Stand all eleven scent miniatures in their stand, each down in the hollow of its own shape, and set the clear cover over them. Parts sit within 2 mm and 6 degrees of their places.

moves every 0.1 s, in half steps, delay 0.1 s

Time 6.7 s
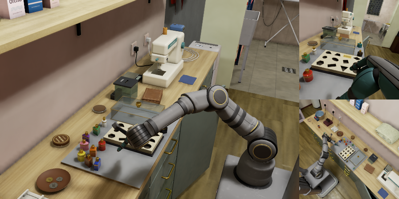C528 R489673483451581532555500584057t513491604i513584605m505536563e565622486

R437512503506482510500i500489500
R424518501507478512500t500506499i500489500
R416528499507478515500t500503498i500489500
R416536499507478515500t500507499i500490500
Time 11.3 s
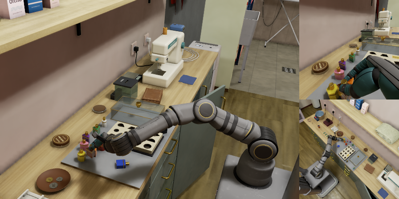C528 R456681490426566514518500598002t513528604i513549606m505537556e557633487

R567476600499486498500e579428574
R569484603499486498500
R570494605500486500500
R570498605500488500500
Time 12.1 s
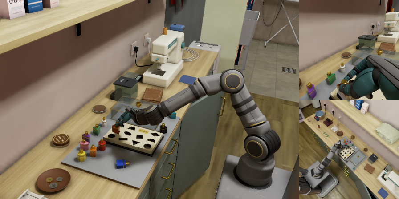C528 R479676524425566501502500600002t513528604i513549606m505537554e584611505

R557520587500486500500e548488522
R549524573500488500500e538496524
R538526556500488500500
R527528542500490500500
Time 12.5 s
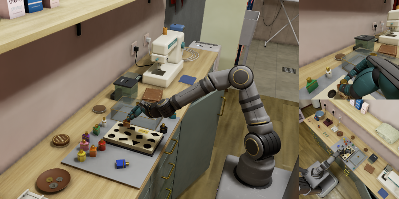C528 R489679540425567495494500600002t513528604i513549606m505537554e593609509

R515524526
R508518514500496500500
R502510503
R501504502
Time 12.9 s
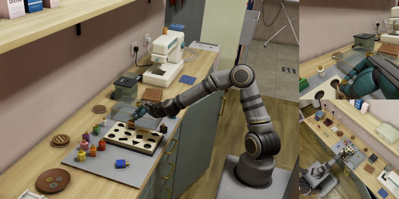C528 R493684545426567491489500599002t513528604i513549606m505537554e596610512

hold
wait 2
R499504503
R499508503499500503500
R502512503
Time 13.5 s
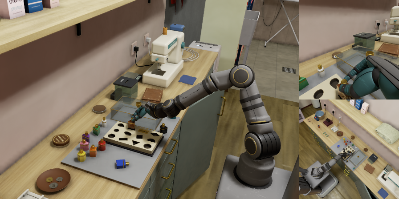C528 R493685545426567491488500599002t513528604i513549606m505537554e596610513

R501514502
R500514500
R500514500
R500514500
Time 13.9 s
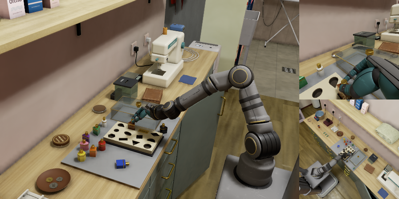C528 R493687545425566491488500599002t513528604i513549606m505537554e595612515

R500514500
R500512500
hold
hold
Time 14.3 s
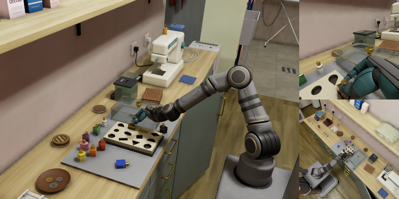C528 R493689545425566491488500599002t513528604i513549606m505537554e595613516

hold
Rt501506498i501494498
R500498500t500503499i500497499
Rt500499500i500501500
R498498501
R493494504t500498500i500502500
R486488508t500498500i500502500
R472484515500502500500t500496500i499504500
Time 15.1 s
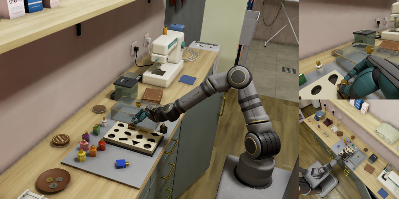C528 R493689545425566491488500599005t513526604i513551606m505537554e595613516

R454484521500504500500t500493500i499508500m500501503
R430488528500504500500m500500504
R416490534500504500500t500497500m500500503e443544511
R412494536500504500500m500500502e440552513
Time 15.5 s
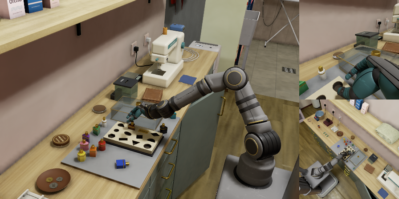C528 R486687549425566492490501599015t513520604i512558606m505537557e590615516

R419498532500504500500m500500502
R432500527501504502500
R445502521501504502500m500500502
R463502515m500500502
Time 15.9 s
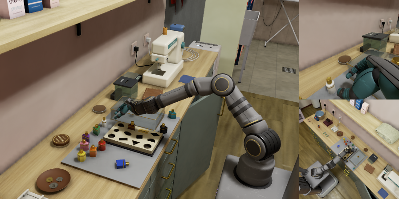C528 R471686554425566493492501600016t513520604i512560606m505537559e580624517

R476502510
Rm500500502
hold
hold
